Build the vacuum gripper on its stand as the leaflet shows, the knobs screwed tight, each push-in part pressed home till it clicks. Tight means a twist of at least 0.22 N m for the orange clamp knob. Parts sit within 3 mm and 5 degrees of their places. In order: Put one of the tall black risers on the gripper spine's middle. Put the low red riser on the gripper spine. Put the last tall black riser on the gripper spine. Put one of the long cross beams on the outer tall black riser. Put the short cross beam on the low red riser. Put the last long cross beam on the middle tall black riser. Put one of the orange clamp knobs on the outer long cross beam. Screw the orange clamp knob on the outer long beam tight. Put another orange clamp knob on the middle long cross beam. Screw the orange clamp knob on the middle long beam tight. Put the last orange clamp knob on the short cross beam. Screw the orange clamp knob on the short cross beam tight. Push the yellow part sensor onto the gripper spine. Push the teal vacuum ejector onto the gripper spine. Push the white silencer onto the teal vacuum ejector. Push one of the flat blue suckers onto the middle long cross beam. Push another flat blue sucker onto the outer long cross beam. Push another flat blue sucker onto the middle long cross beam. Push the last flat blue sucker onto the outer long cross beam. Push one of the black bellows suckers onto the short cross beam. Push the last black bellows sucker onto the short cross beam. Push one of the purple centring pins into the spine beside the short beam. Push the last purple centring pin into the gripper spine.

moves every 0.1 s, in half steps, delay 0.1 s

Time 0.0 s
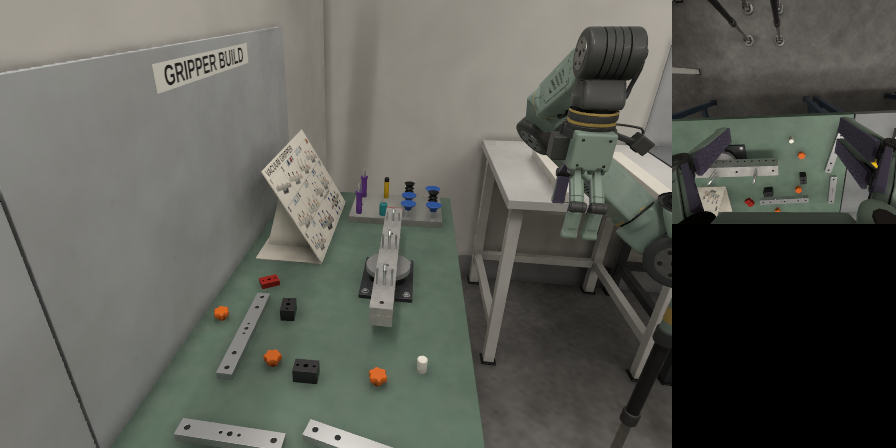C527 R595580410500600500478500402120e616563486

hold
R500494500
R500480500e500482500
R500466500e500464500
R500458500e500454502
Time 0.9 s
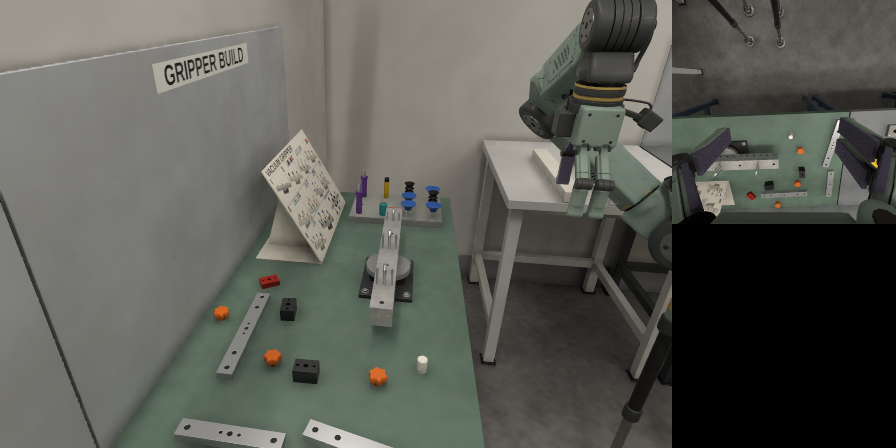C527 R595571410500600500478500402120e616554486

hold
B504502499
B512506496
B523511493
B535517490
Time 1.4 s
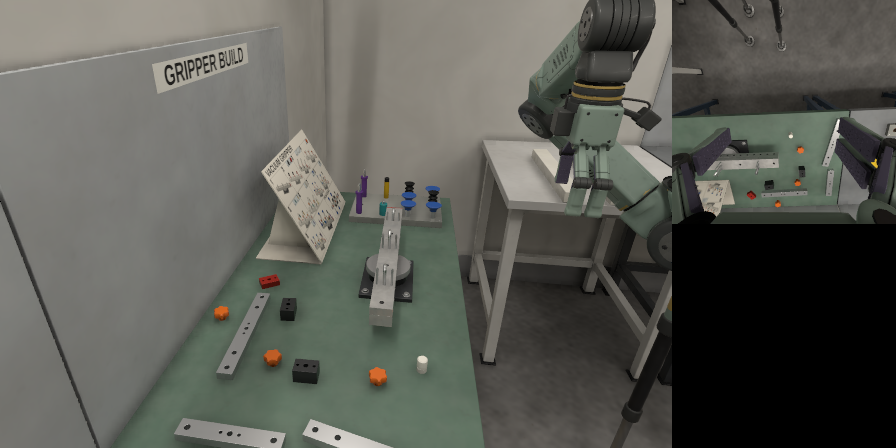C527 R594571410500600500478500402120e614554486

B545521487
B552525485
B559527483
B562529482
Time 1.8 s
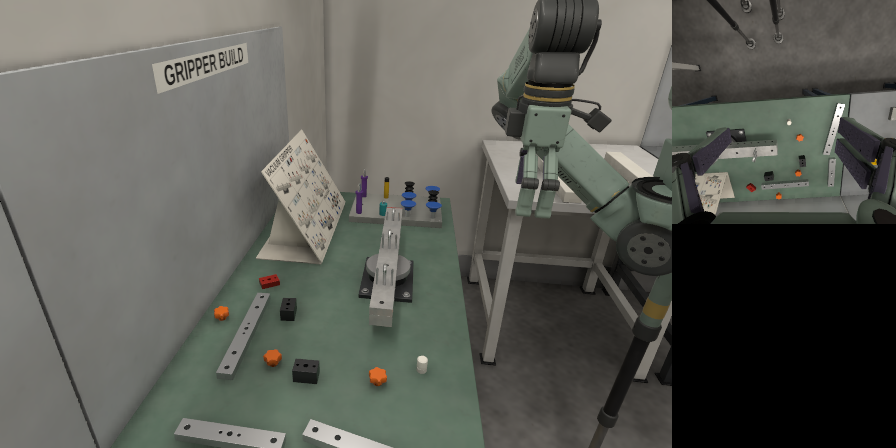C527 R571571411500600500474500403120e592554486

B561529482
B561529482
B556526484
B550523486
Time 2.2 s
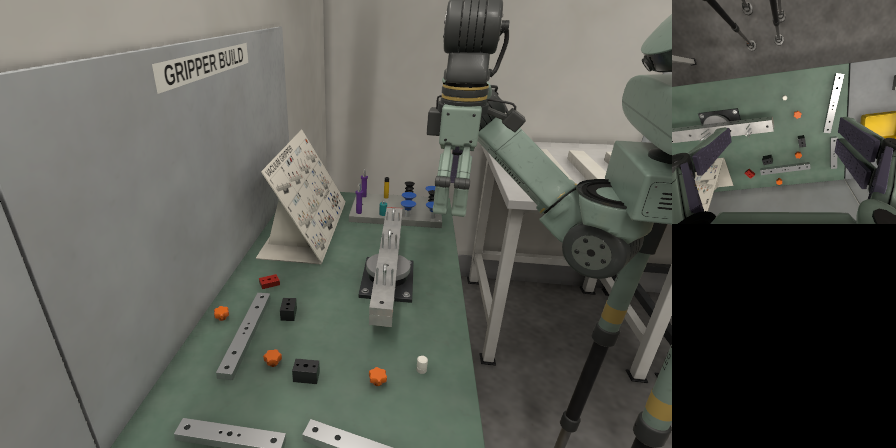C527 R543572413500600500469500405120e568554487

B542520488
B533516490
B522511493
B510505497
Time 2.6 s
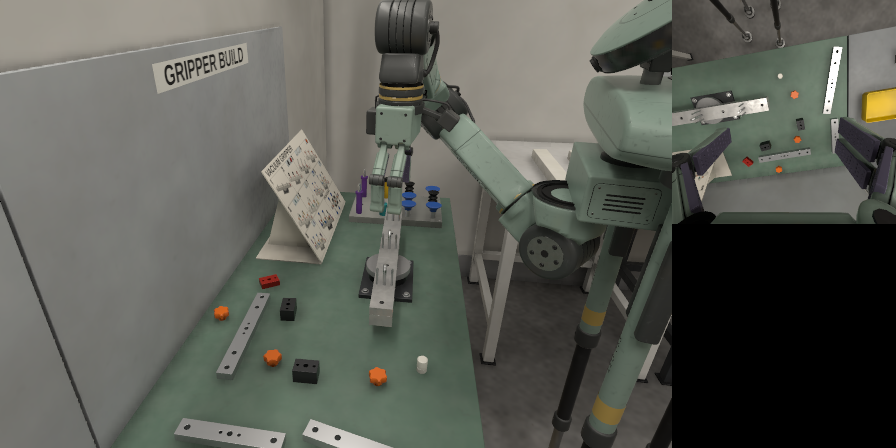C527 R526572415500600500466500406120e556554488

hold
hold
hold
hold
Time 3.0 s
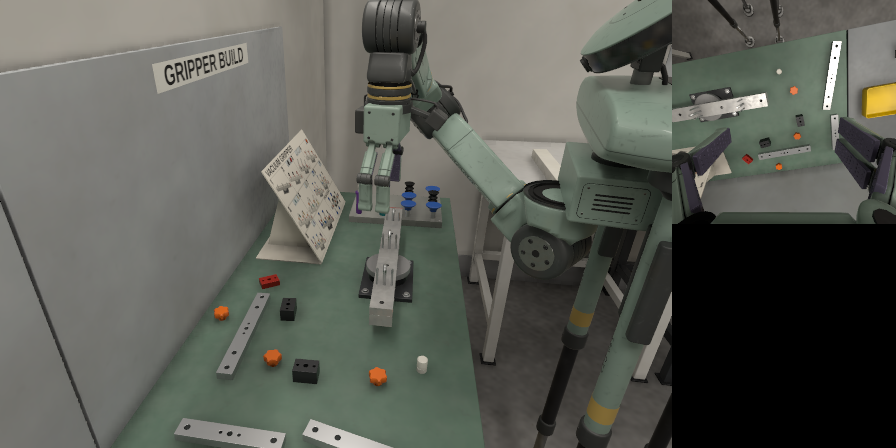C527 R523571415500600500466500406120e554554488

hold
hold
R493514498500498500460
R482532498500496500460
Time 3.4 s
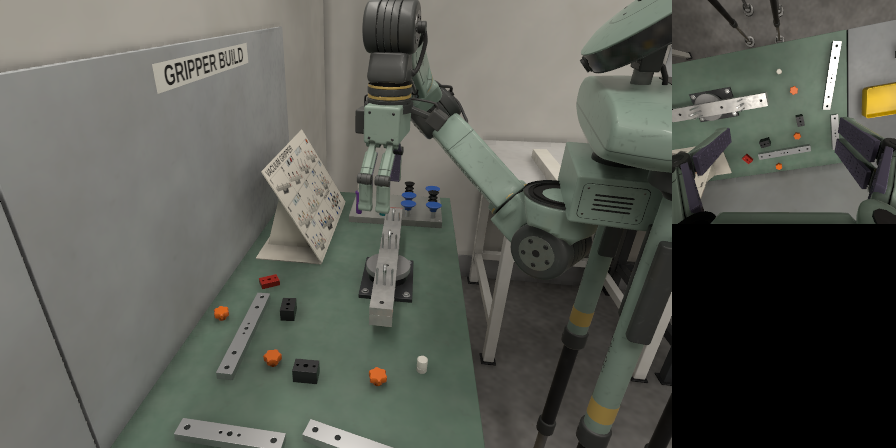C527 R523572415500600500466500406120e554554488

R466558495500494500460
R452580492500492500460
R443600489500490500460
R438608488500490500460
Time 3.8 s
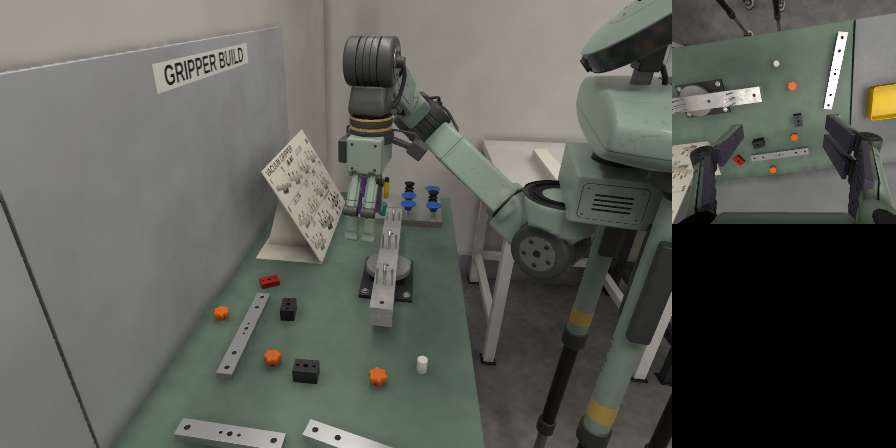C527 R514587414501600500471500404088e547562489

R435612490498490501464e465556504
R435614490499488503500
R437612491499488503500
R439614490501488502500
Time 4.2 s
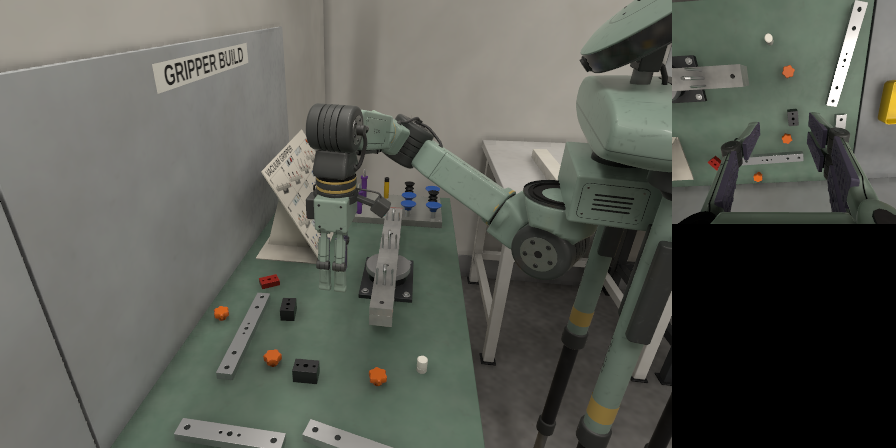C527 R502608412500600500478500402056e542571489

R442614491500490500500
R445614490499490503500
R452608492499492503500
R464600494499494503500
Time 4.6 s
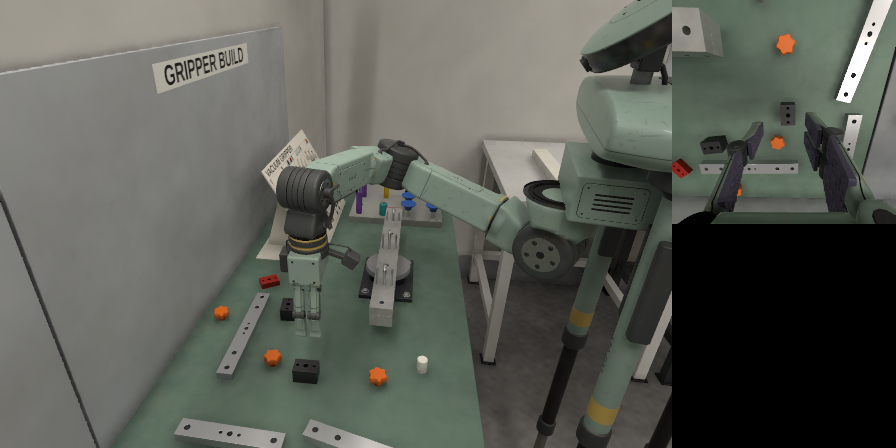C527 R490634410501600500486500401052e534587487

R478582497
R487564498499498503500
R494546500
R497528499
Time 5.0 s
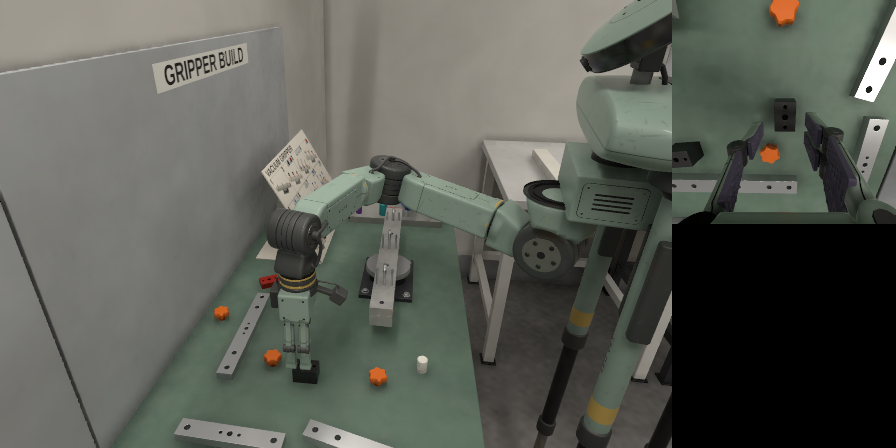C527 R486648409500600500488500401052e532594487

R500512500500500500500
R500504500
hold
hold
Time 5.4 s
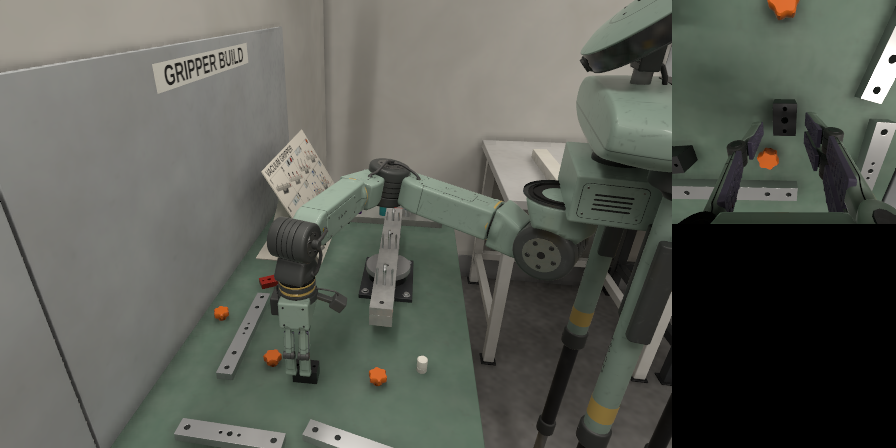C527 R486650409500600500488500401052e532595487

hold
R506508500
R510518498
R508530497500502500500
R504534499
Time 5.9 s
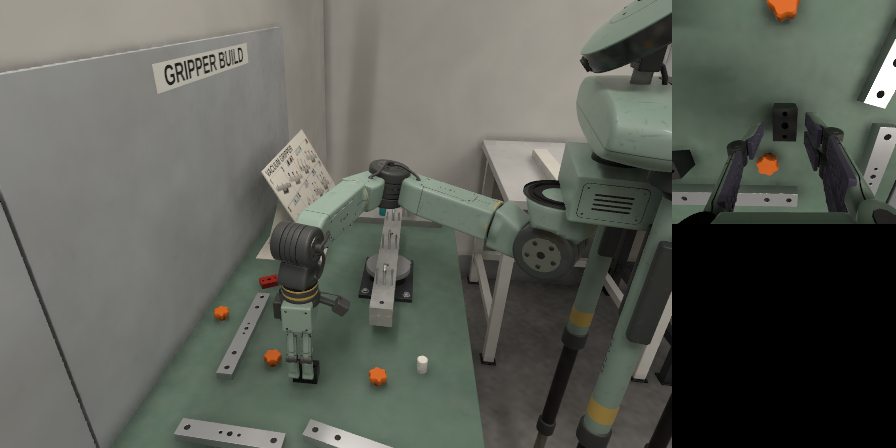C527 R488653409500600500487500401052e532596488

R502530499
R503520501
R500508500
hold
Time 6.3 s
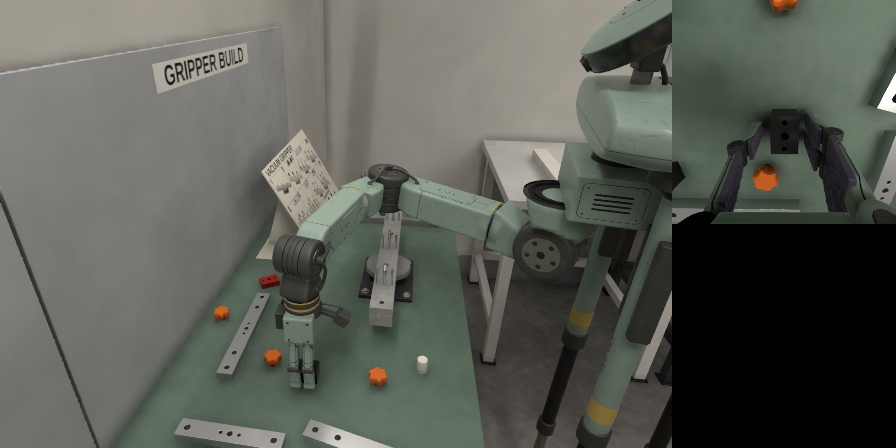C527 R488658409500600500487500401052e532598488

hold
R500500500500500500468
hold
hold
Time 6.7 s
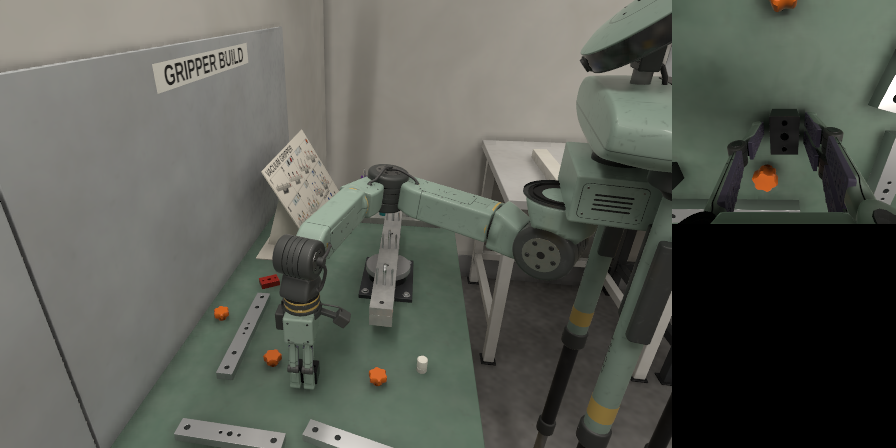C527 R488658409500600500487500401049e532598488

hold
hold
hold
hold
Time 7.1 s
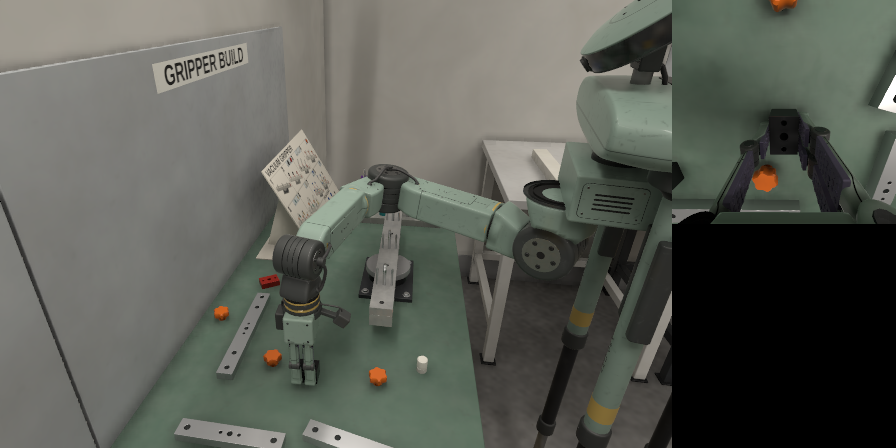C527 R488658409500600500487500401032e532598488

hold
hold
hold
R501484502
R505464507
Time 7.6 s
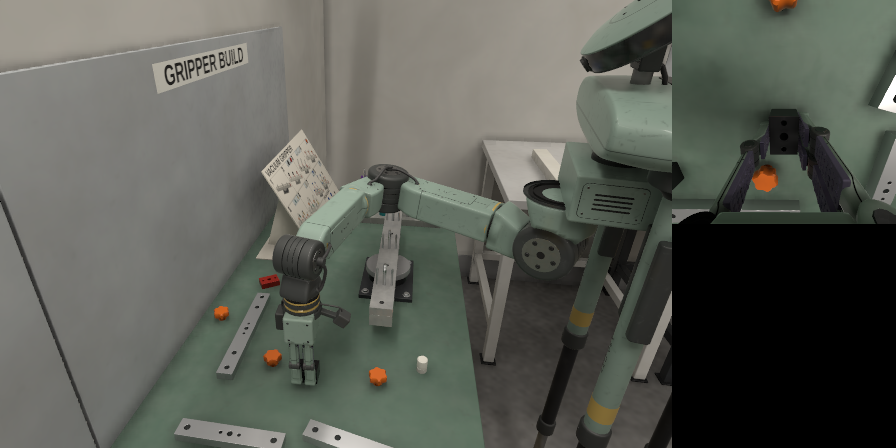C527 R488658409500600500487500401031e532598488

R517440528
R530426553
R542420576
R550424591502502499500
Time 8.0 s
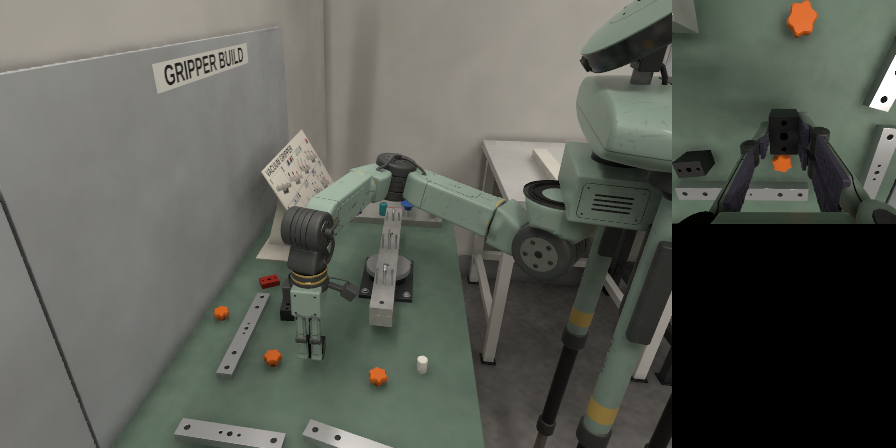C527 R492645416499600500487500401031e536593493

R555432599
R558438602501502497500
R560442606e609456565
R560444606499502498500e614456557
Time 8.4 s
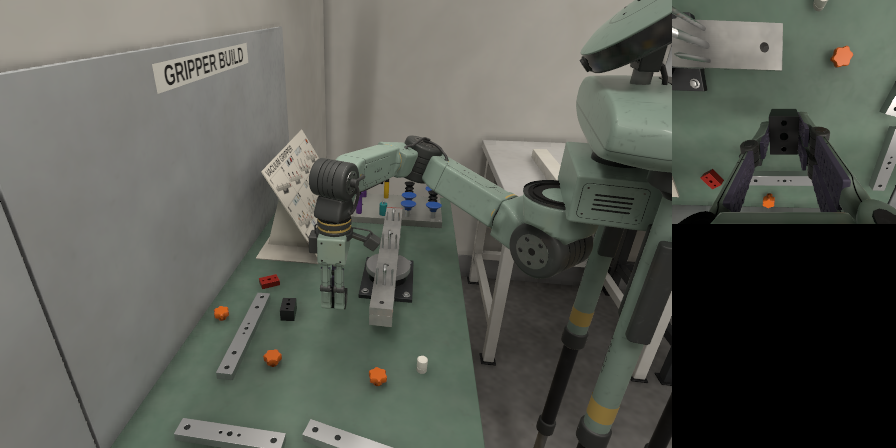C527 R503632436499600500486500401031e553587507

R560444608e614472550
R560446608501502497500e621468541
R560450606501502497500e619468529
R560448608e618482526
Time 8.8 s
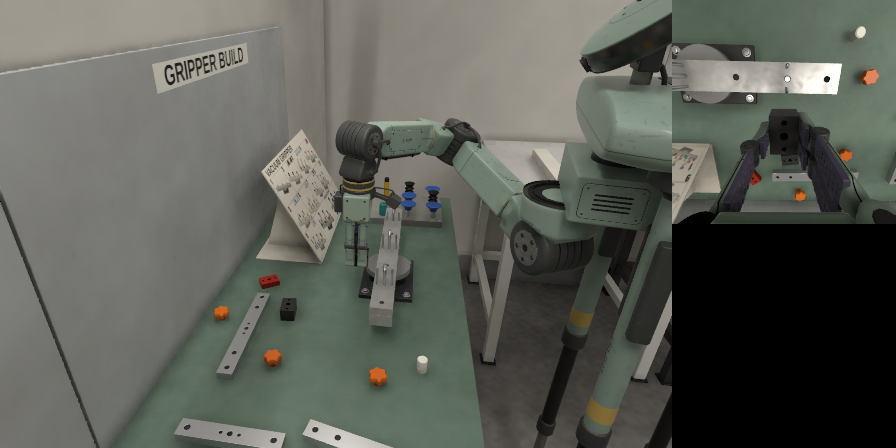C527 R517619461499600500484500401031e584578519

R560454608502502499500e618482515
R558462607e615482507
R557474600501504497500e599498505
R552488590e587504500
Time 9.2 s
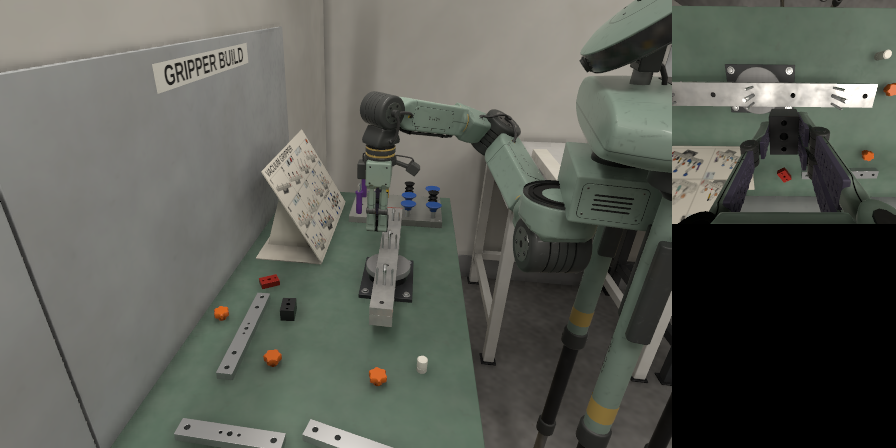C527 R529611482499600500483500401031e606577521

R536514566e573496495
R521532541e549498495
R509536518
R502528506
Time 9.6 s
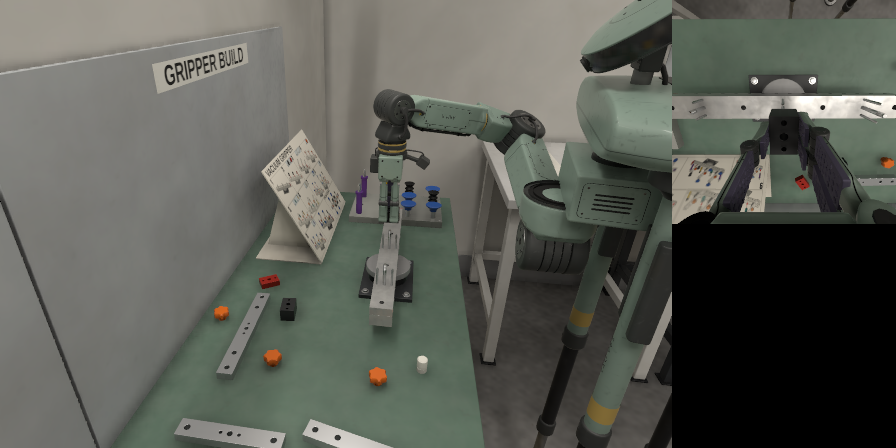C527 R535615491500600500482500402031e616577521

R500514500
hold
hold
R504504499
R507510495
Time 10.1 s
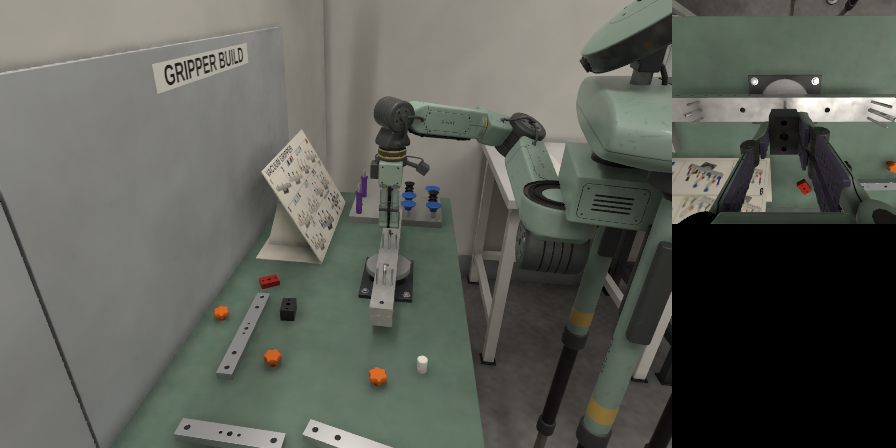C527 R535618492500600500482500402031e617579521

R508516497499500503500
R504520499
R500524500
R500526500
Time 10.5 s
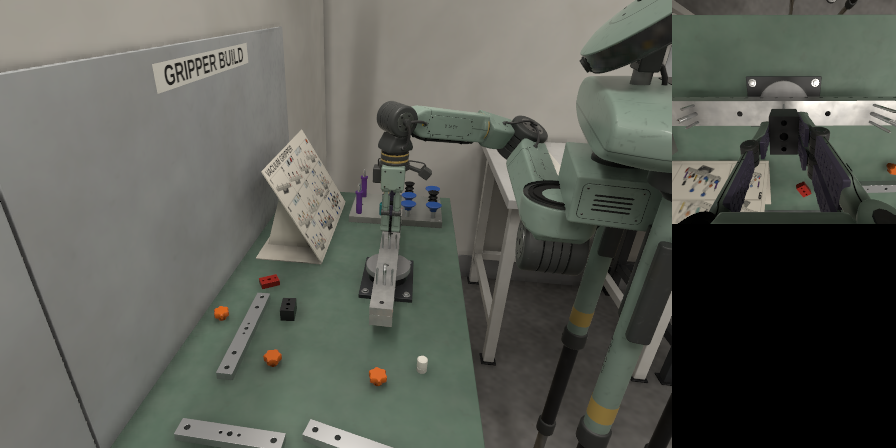C527 R536621491499600500482500402031e619581522

R500540500
R498554501
R498562501499500496500
R500564500
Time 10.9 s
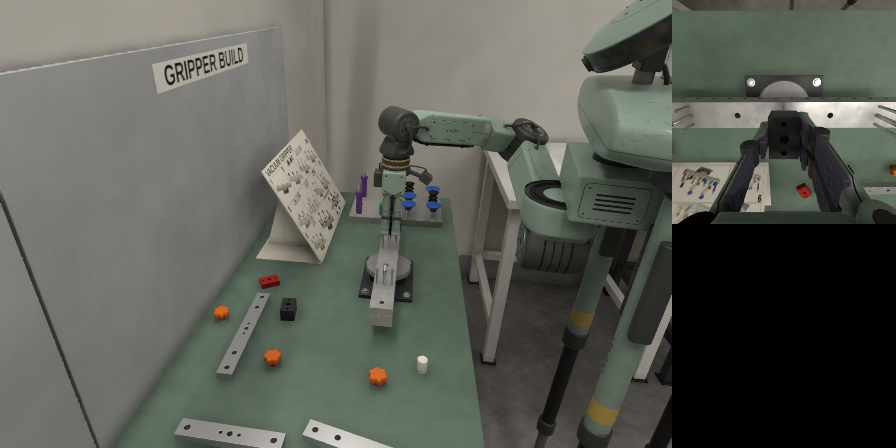C527 R536625491498600500482500402031e619584523

R500558500
R504532499
R502512499
R502506499
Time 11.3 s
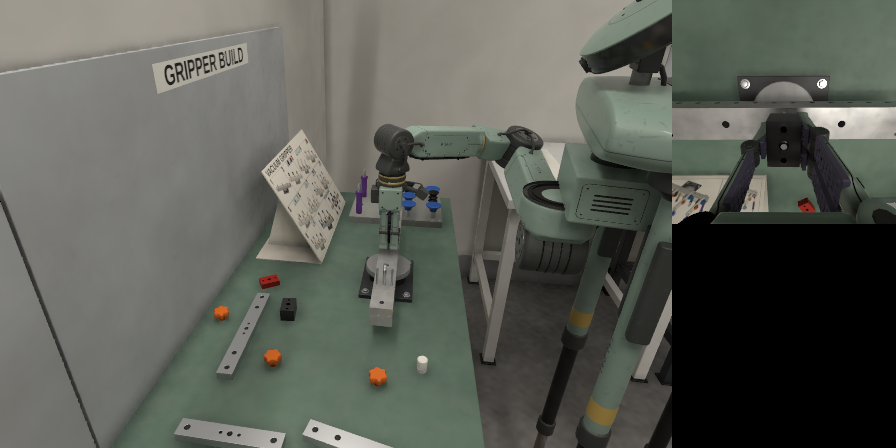C527 R536634491500600500482500402030e619587523

hold
hold
R504492499
R504482499
R504470499
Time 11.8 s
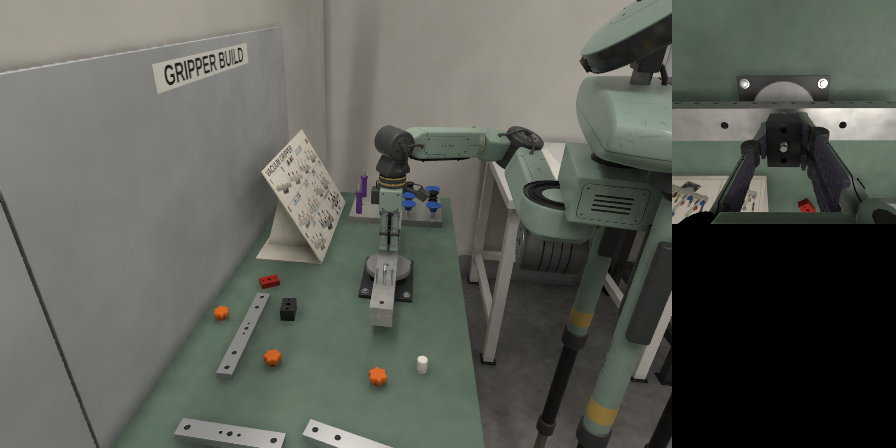C527 R536634491500600500482500402030e619587523

R503466501
R503466501e500478494
R502466499
R502472499
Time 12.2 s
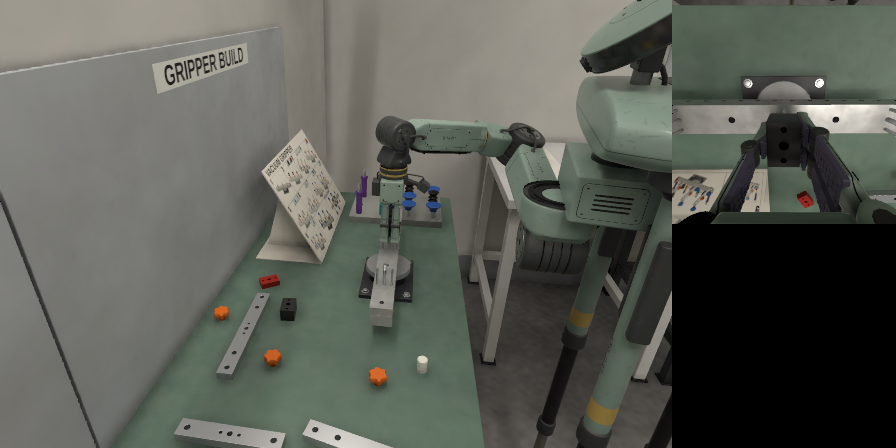C527 R536628491499600500482500402030e619584523

R500480500
R500490500
R500496500
hold
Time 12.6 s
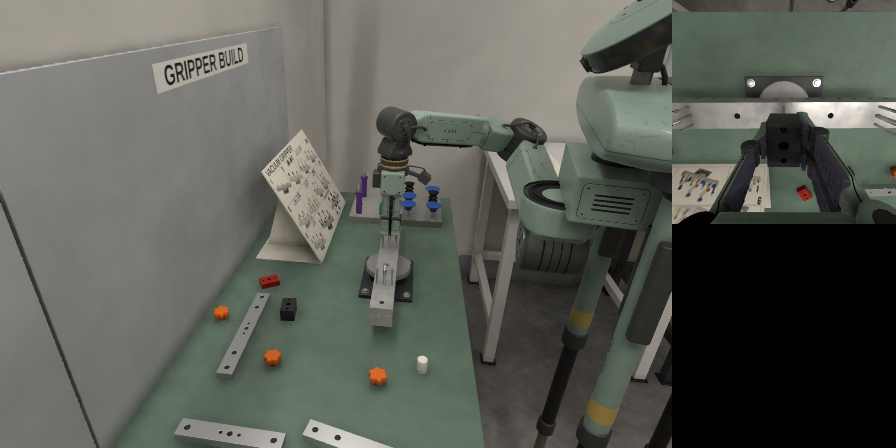C527 R536623491499600500482500402030e619582522

hold
R498500501500498494500
R497500499500498489500
R497500499501498491500
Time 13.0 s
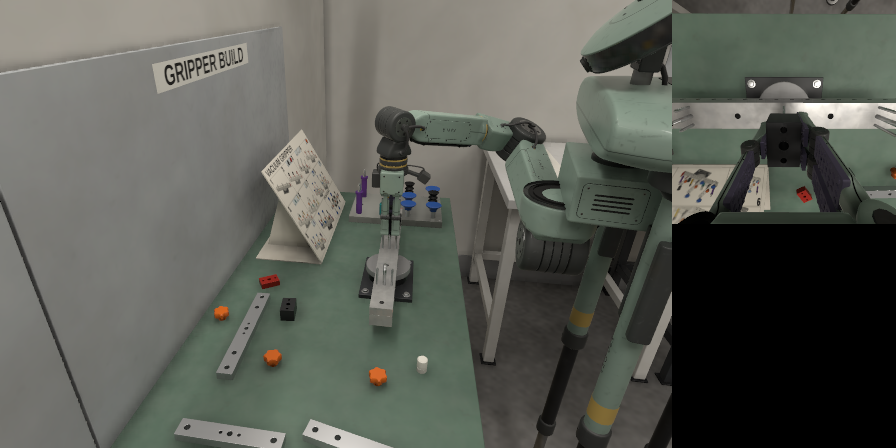C527 R536623491503600500483500401030e617581522

hold
R500508500
R500518500
R500524500
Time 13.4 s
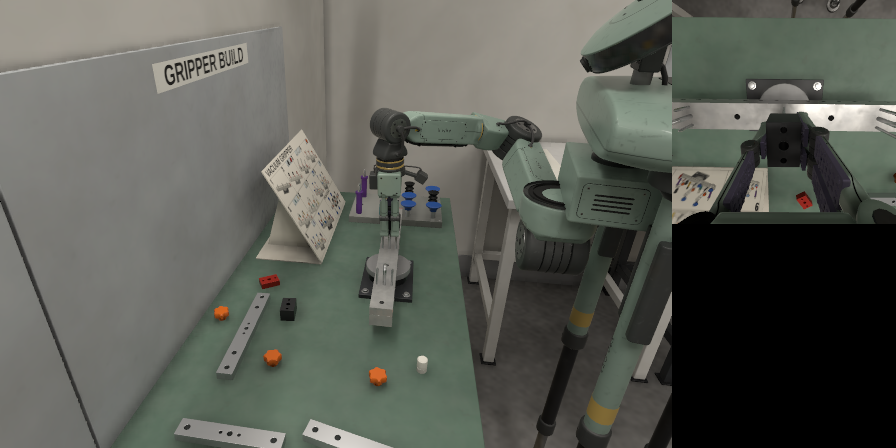C527 R536625491505600500484501401030e616581522

R500526500
R500528500
R500532500
R500540500
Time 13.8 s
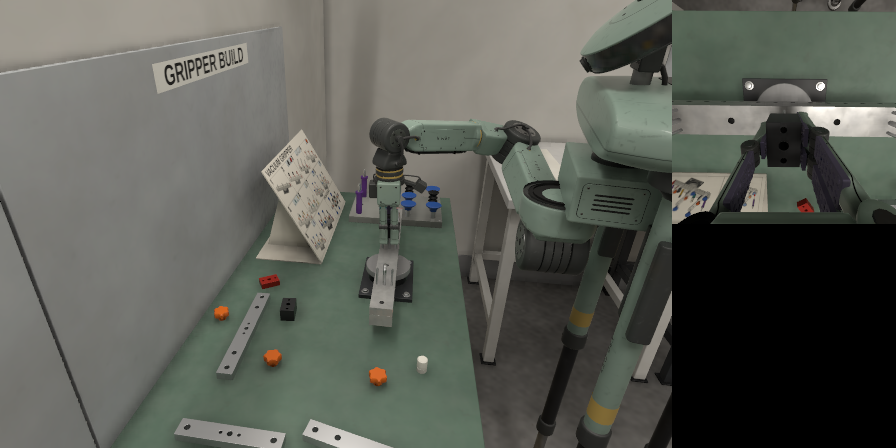C527 R536631491505600500483501401030e616584523

R500546500
R500538500
R500530500
R500532500
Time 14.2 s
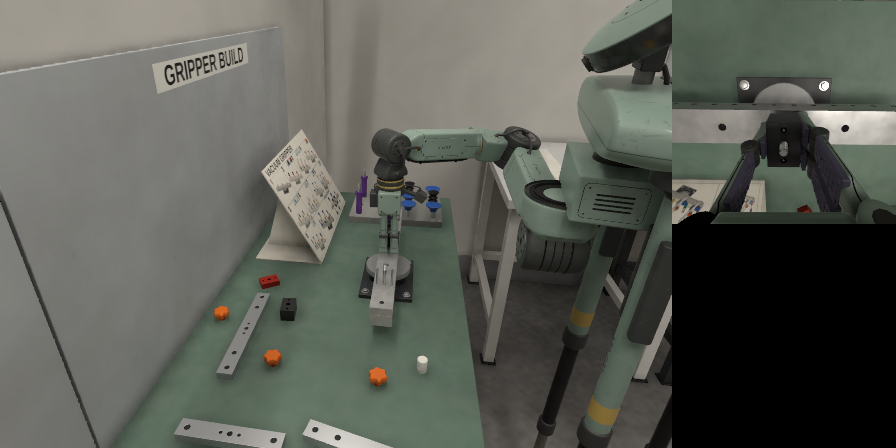C527 R536636491502600500484500401030e617587524

hold
hold
R500520500e496494499
R500508500
R500494500
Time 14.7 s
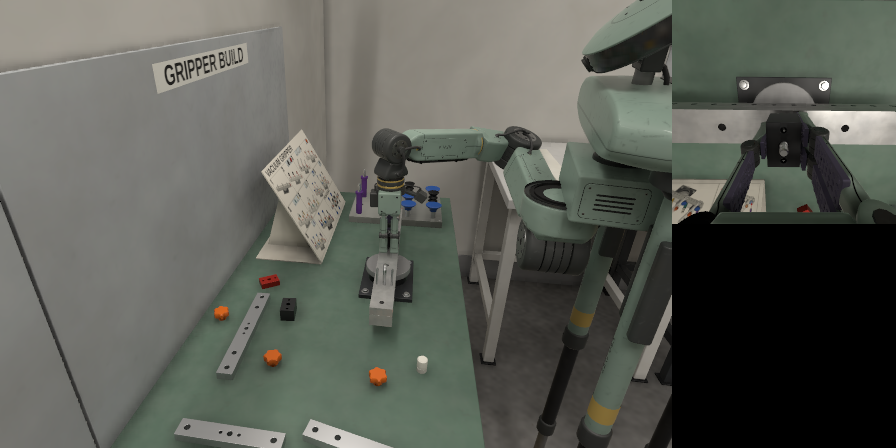C527 R536636491502600499484500401030e617587524

R500480500
R500466500
R500460500
R500462500
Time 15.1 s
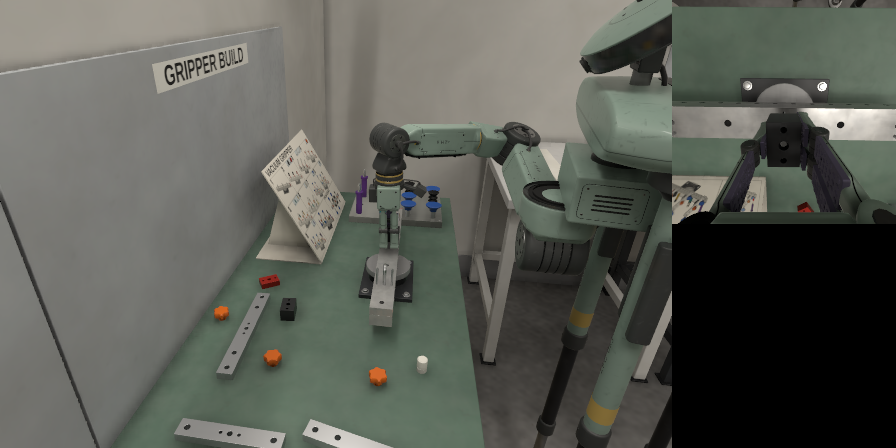C527 R536630491505600500484501401030e616584523

R500464500
R502468499
R500476500
R500488500
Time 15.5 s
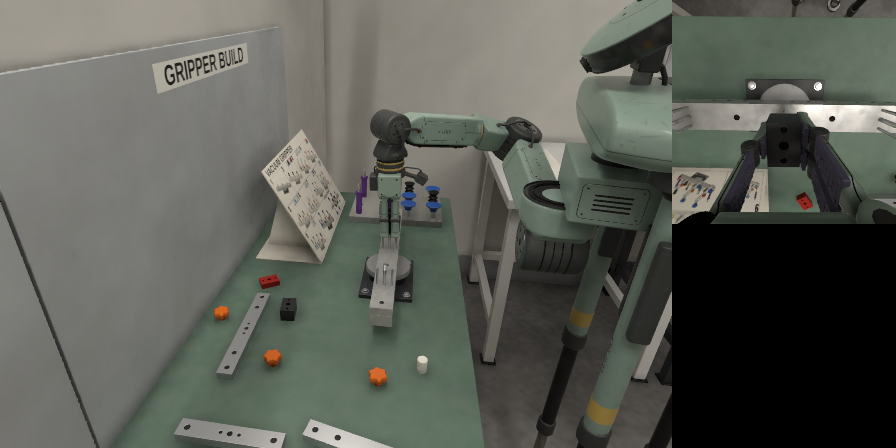C527 R536624491504600500484501401030e616581522

hold
hold
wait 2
R500510500
R500520500500502500500
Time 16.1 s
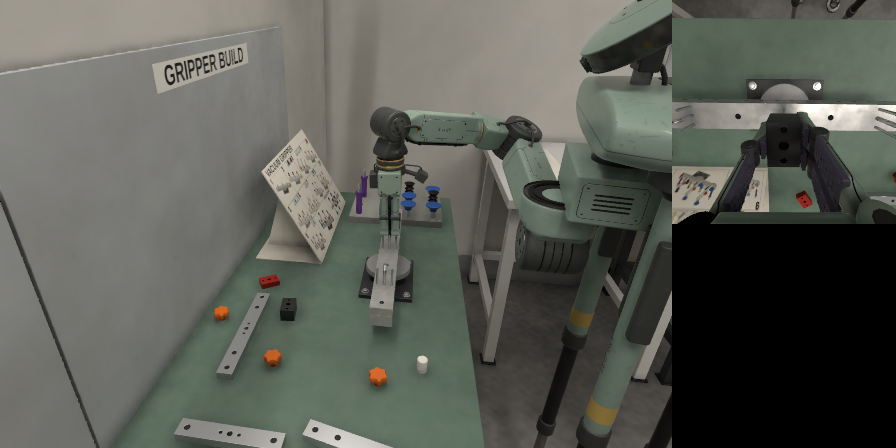C527 R536623491505600500484501401030e616580522

R500526500
R500528500
R500532500
R500536500
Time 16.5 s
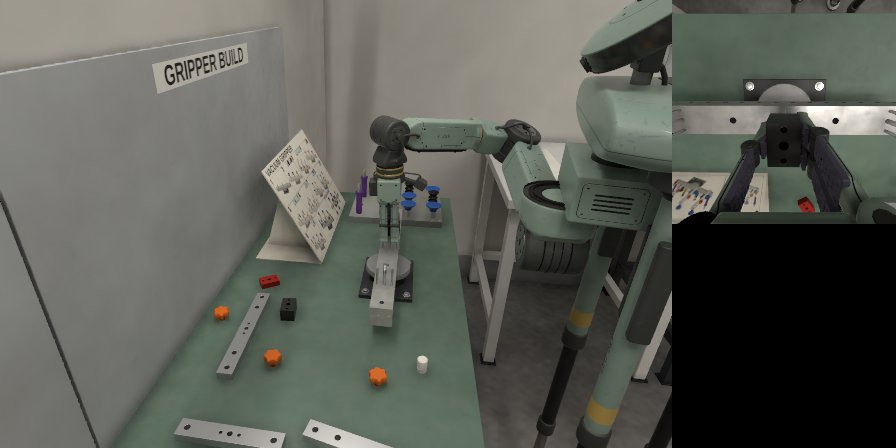C527 R536629491505600500483501402030e616583523

R500532500e503508501
R500524500
R500512500
hold
